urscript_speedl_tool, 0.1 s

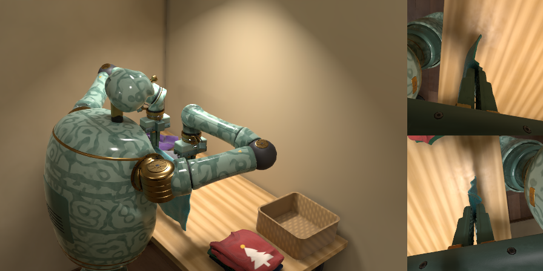R -8 764 1341, -1 100 -2, -78 -2 -63, 6. L -149 763 1529, 0 100 0, 79 0 61, 4. Base. Camera 1041, 2 42 91, 100 -6 0

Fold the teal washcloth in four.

speedl(in_tool([0.000, 0.000, 0.000, 0.00, 0.00, 0.00]), a=5) # right
rq_move(239) # right
speedl(in_tool([-0.002, -0.011, -0.006, 0.00, 0.00, 0.00]), a=5) # left
rq_move(255) # left
set_base([0.000, 0.000, 0.00])
